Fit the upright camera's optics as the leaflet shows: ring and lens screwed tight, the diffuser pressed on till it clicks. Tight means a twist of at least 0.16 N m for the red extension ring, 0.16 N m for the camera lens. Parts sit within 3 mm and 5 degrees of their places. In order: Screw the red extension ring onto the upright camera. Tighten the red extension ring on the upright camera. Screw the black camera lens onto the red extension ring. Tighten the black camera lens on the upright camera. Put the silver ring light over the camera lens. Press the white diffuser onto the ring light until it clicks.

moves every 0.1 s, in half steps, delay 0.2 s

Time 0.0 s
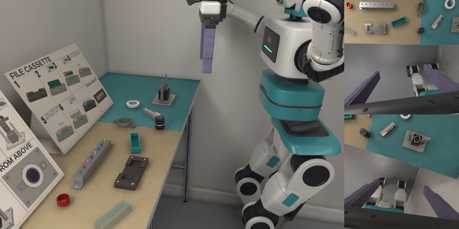C526 R542572546500600500504500600128e557530615 L529556456500600500503500600128e585506407

hold
B500500502
B501500508
B501500516
B501500525
L501500498 B502500533
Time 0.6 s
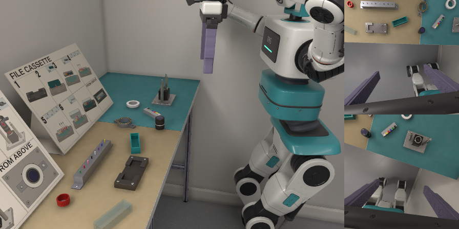C526 R542572545500600500502500600128e556530615 L530556454500600500502500600128e586506407

R501500498 B503500540
B503500547
B504500554
L501500498 B504500560
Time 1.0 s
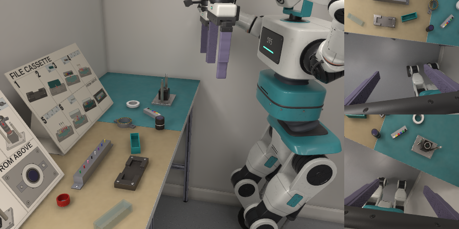C526 R538572535500600500492500600128e546530607 L537556443500600500491500600128e596506403

L501500498 B504500565
B505501569
R501500498 B505501573
R499500497 B505500577
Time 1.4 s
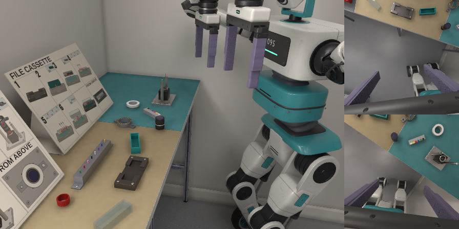C526 R535572517500600500473500596128e530530590 L551556427500600500473500596128e616506398

B505500580
B505500581
B505501581
B506501581
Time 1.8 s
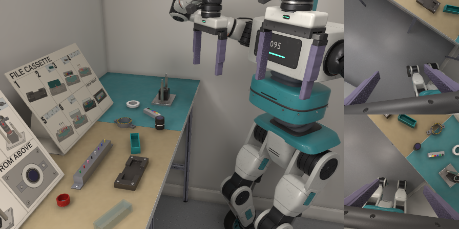C526 R536572494500600500451500587128e514530564 L573556410500600500450500587128e642506398

B506500581
B505500579
B505500576
B505501572
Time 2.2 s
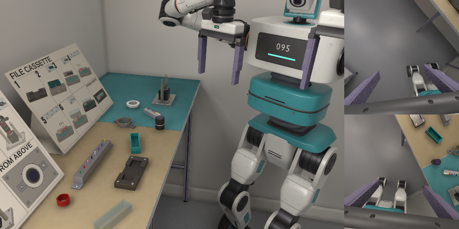C526 R543572470500600500431500572128e504530533 L599557399500600500431500572128e669506404

B505501569
B504500564
B503500558
B503500552
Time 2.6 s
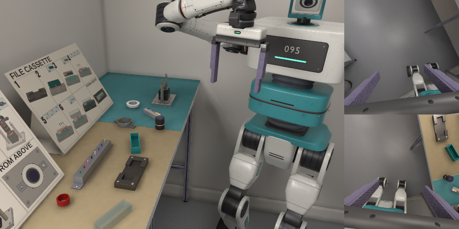C526 R554572452500600500417500555128e502530504 L624557394500600500417500555128e692506415

B503500545
B503500538
R497500501 B502500531
B502500523
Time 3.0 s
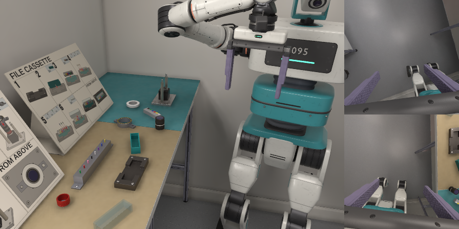C526 R563572441500600500409500542128e504530483 L642556395500600500409500542128e706506426

R499500502 L497500501 B501500515
hold
B505500497
B515500485
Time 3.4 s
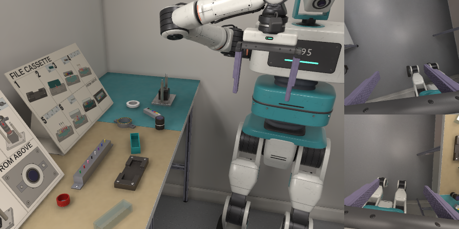C526 R567572437500600500407500536128e506530474 L648557395500600500407500536128e712506432

B527499473
R496502495 L495502493 B538499461
B548498452
B556497445
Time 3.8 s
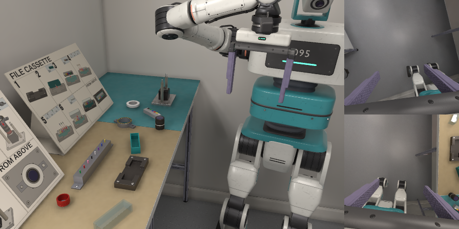C526 R560572433500600500409500542128e502530473 L639556387500600500409500541128e706506423

R497502501 B561497440
L496502500 B563497437
B563496436
B561496438
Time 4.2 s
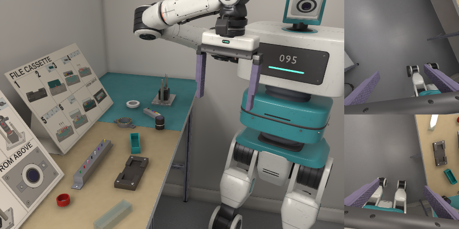C526 R536572423500600500418500557128e487530472 L605556363500600500417500556128e680506389

B556497443
B549497450
R502498501 B541498459
R502498501 L503498502 B530499470
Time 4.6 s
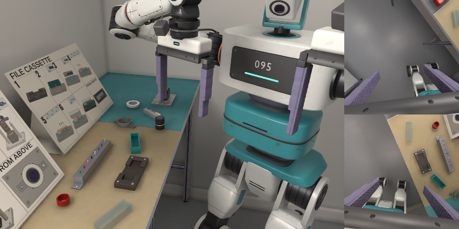C526 R509572417500600500430500571128e470530474 L566557345500600500429500571128e643505356

B518500481
L506498501
L506498501
hold
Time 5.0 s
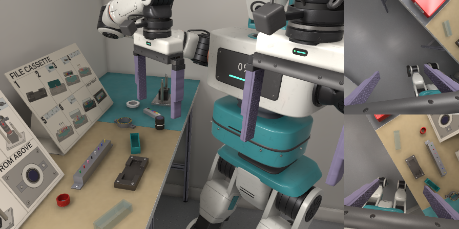C526 R497572415501600500436500577128e461530476 L548557340500600500435500576128e622505342

R501500498 L500500500
hold
hold
hold
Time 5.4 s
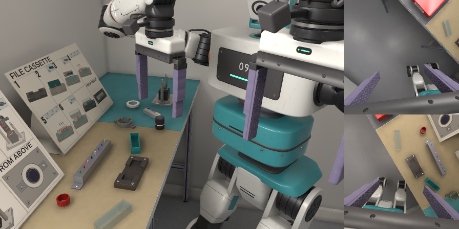C526 R498572416500600500435500576128e461530476 L549557340500600500435500576128e623506342

R479514493500504500460e500492512
R454532483500508500460e500488521
R433544473500510500460e498494520
R419552468500512500500e493514508
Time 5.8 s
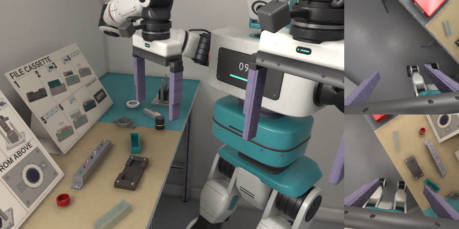C526 R494574414500600500437500578128e461529477 L549556340500600500435500576128e622506342

R416556466499514502500e490530501
R413558467499514502460e491534495
R413556467499512502460e494532487
R414556465499512502477e496530484
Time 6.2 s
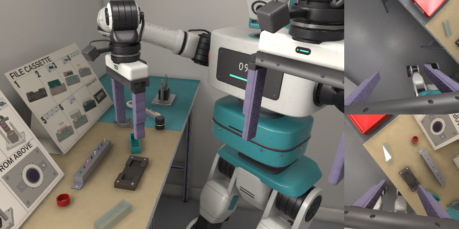C526 R477586407500600501445500583081e460532479 L549557340500600500435500576128e622506342

R414558465499514502500e498530480
R416558466499514502500e500530475
R416558466499514502500e504528468
R416558466499514502500
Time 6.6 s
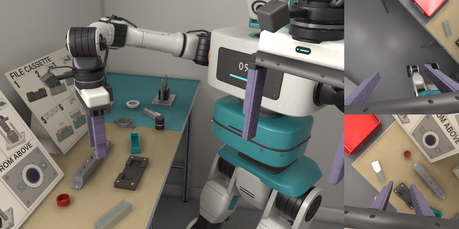C526 R458598400501600501453500588050e459538475 L549556340500600500435500576128e622505342

R424556468499512502500
R437552473496510502500
R463542484
R486528492499502502500
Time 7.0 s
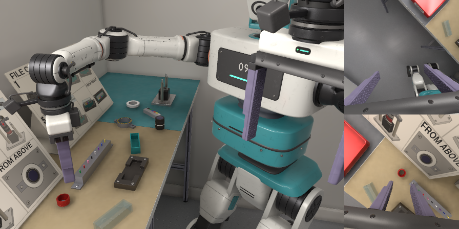C526 R441610394501600501462499592050e461545466 L549556340500600500435500576128e622506342

R498514496
hold
hold
hold
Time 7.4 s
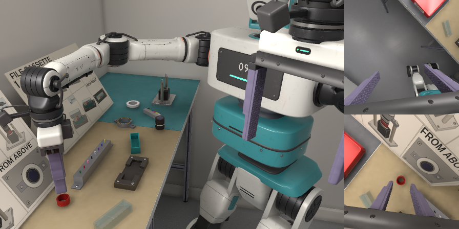C526 R438616392500600500463500593050e462548463 L549556340500600500435500576128e622506342

R501516498
R502532497
R502540497
R499540497
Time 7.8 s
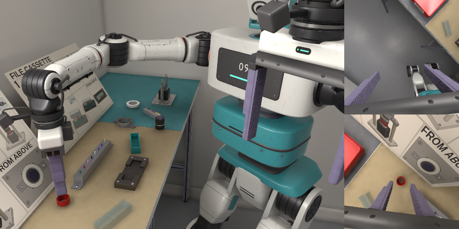C526 R438618392500600500464500593050e462549463 L549556340500600500435500576128e622506342

R498536499
R500530500
R500518500
hold
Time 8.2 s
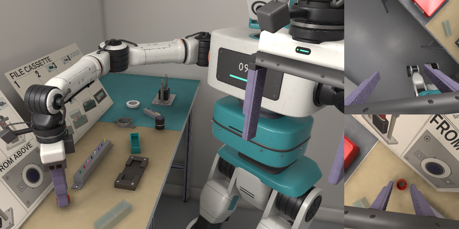C526 R438626392500600500463500593050e462553462 L549556340500600500435500576128e622506342

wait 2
R500498500500500500460
R500500500500500500460
R500500500500500500460
hold
R500500500500500500460
R500500500500500500470
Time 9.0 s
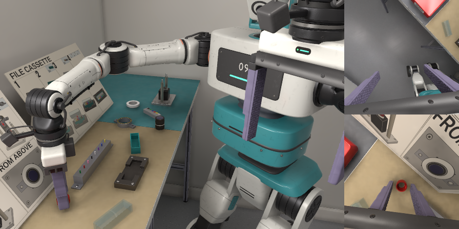C526 R438628392500600500463500593049e462554462 L549556340500600500435500576128e622506342

hold
hold
R500486500
R500462500
R500436500
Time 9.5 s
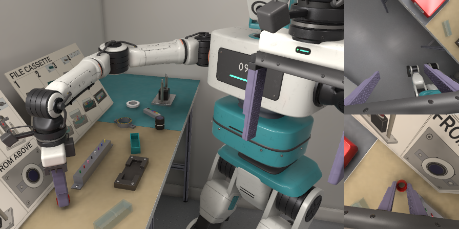C526 R438628392500600500463500593030e462554462 L549556340500600500435500576128e622506342

R500420500
R500410500
R502406501
R502404501500498500500
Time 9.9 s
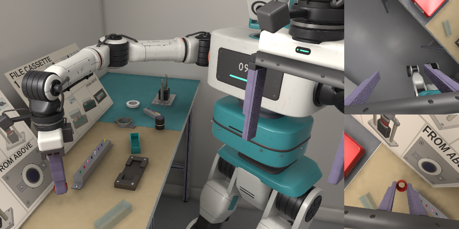C526 R438615391500600500464500593030e462548463 L549556340500600500435500576128e622506342

R500402500
R500412500
R500432500
R500458500
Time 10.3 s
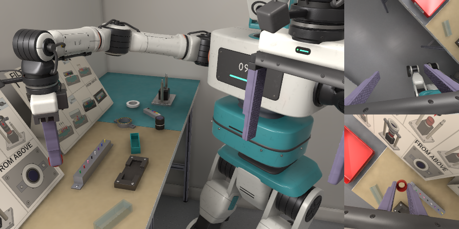C526 R438594392500600499463501593030e464539461 L549556340500600500435500576128e622506342

R500484500500498500500
hold
R500500500
hold
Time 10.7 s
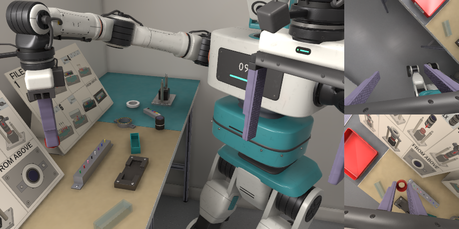C526 R438584392500600500462500593030e466534459 L549556340500600500435500576128e622506342

B500500498
B500500492
B500500483
B500500473
B500500464
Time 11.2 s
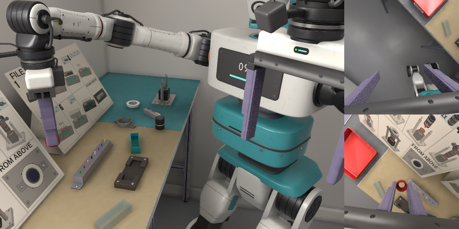C526 R437584393500600500463500593030e466534460 L548556340500600500436500577128e621506342

R499500502 L497500501 B500500456
B500500449
R499500502 B500500442
R499500502 B500500436
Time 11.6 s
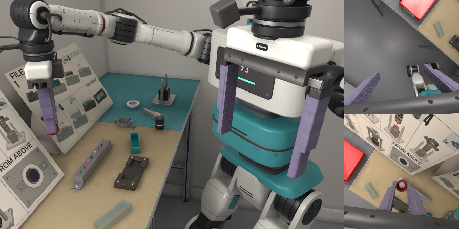C526 R431584408500600500473500596030e467534472 L536556344500600500444500583128e609506338

R499500502500502500500 B500500430
L499500502 B500500426
R501500503 B500500423
B500500421
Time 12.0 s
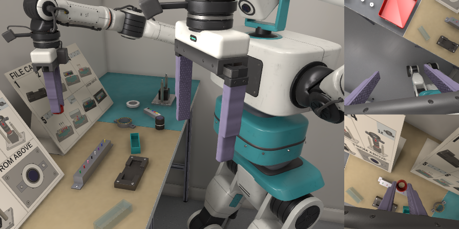C526 R425584439500600500492500600030e473534494 L515557355500600500461500592128e586506335

B500500420
B500500420
B500500421
B500500423
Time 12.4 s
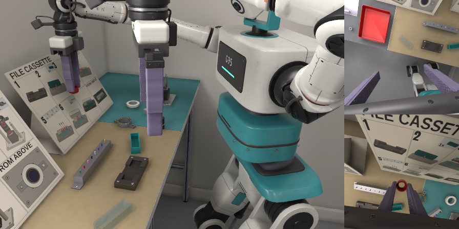C526 R426584477500600499517501599030e485534520 L493557375500600500484500599128e556505338

B500500426
B500500431
R500500500501500498500 B500500436
B500500442
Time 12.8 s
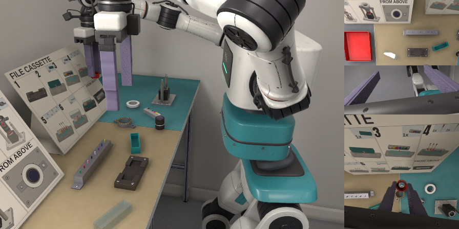C526 R435584513499600499539501592030e503534541 L476557398500600500508500600128e529505347

R499500497 L501500498 B500500449
B500500457
B500500465
B500500473
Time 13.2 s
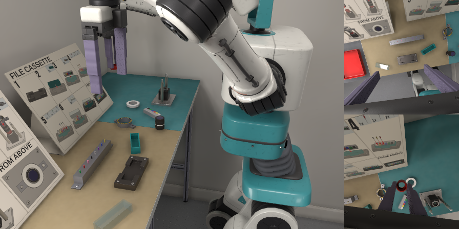C526 R448584539500600500555500583030e519534553 L468557418500600500526500597128e511505358

R499500497 B500500482
R498500496 L499500497 B500500492
hold
hold
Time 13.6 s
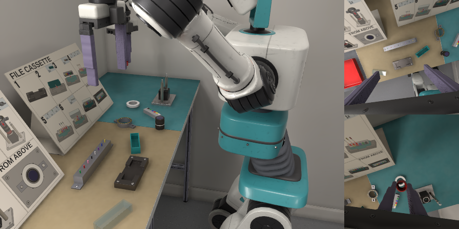C526 R455584550500600500562500578030e528534558 L465556428500600500534500594128e503506365

hold
R502500501500498500500
hold
hold
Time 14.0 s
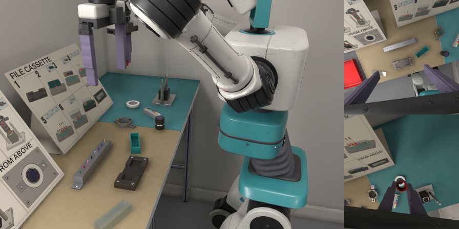C526 R455584549500600500563500578030e528534557 L465556427500600500534500594128e503506365

R522502506500490500500
R546506512500478500500
R570508519499468502500
R587508522498460499500
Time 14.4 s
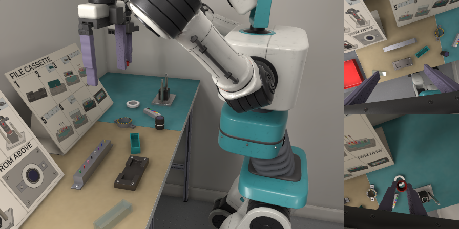C526 R457584550500600500559500581030e530534560 L465557427500600500534500594128e503506365

R596510525499456497500
R596512525499456497500
R596512525499456497500
R593514523499456497500
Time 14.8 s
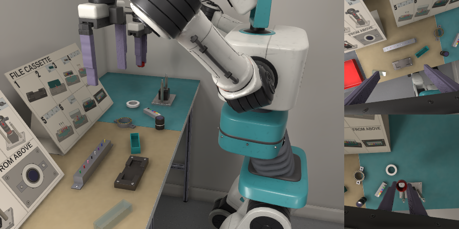C526 R475586554499600500534500594030e545536577 L465556428500600500535500594128e503506365

R577522519499464497500
R554532515499476497500
R527530509499488497500
R508522502
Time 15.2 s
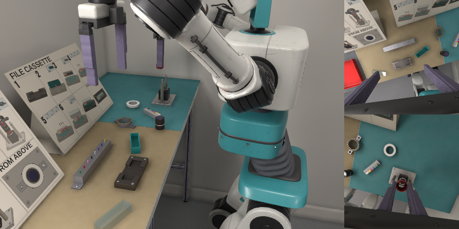C526 R494590559499600500504500600030e562541587 L465556428500600500535500594128e503506365

R500512500
R500506500
hold
hold
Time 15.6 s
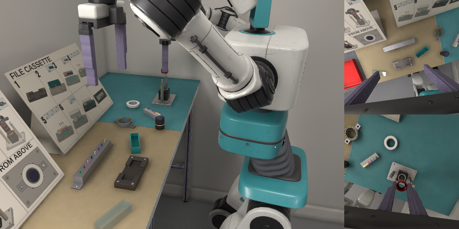C526 R497595560500600500499500600030e565543589 L465557427500600500534500594128e503506365

R497522501
R495546501
R497560501e501518503
R500562500e507514504
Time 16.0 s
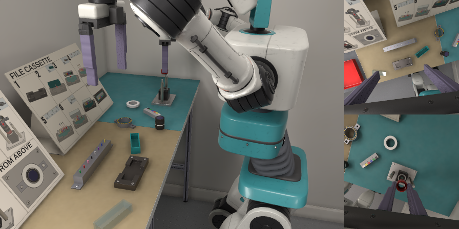C526 R497597560500600500499500600030e565544589 L465556427500600500535500594128e503506365

R500550500
R500534500
R500522500500498500500
R500516500
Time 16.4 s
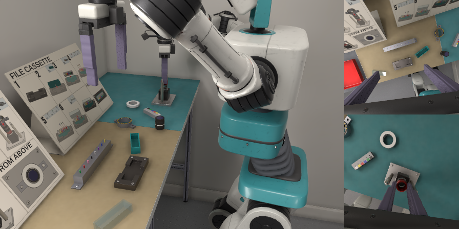C526 R497609560500600500499500600030e566548590 L465557427500600500534500594128e503506365

R500508500
hold
hold
R497504501500544500500
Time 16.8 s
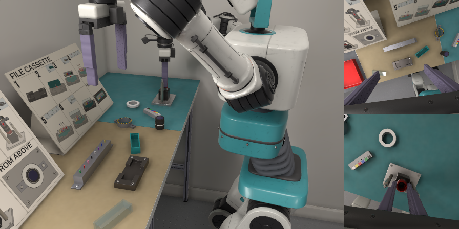C526 R497612560500600500498500600030e566549590 L465556427500600500535500594128e503506365

R497504501500588500500
R499504502500604500500
R499504502500606500500
R499504502500608500500e498496499
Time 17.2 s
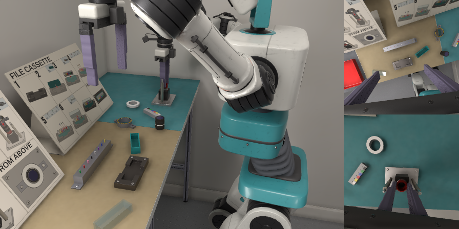C526 R497612560500600500539500592030e566549590 L465556427500600500535500594128e503506365

R499504502500606500500
R499504502500606500500
R499504502500606500500
R501504503500606500500e498496499
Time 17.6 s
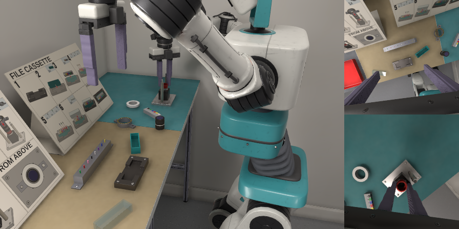C526 R497612560500600500593500537030e566549590 L465556427500600500534500594128e503505365

R501504503500606500500
R501504503500606500500
R501504503500606500500
R501506503500606500500e503492499
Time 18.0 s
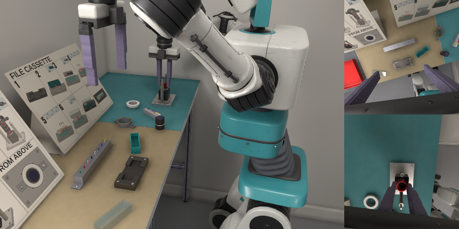C526 R497612560500600500591500460030e566548590 L465557427500600500534500594128e503505364

R503506502500608500500
R503506502500608500500
R503506502501606498500
R503506502501606498500
